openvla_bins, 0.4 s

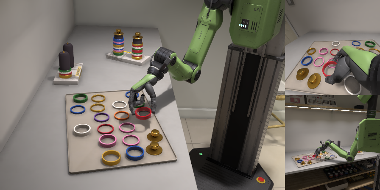R 1 57 1131, 10 98 -15, -100 9 -4, 37, tips 15 11 125, 15 81 126, 6 44 69, -10 41 61. Base. Camera 1450, 5 -88 -47

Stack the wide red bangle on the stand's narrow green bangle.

80 82 133 141 171 140 59 128 128 128 128 128 128 128 128 128 128 128 128 128 128 128
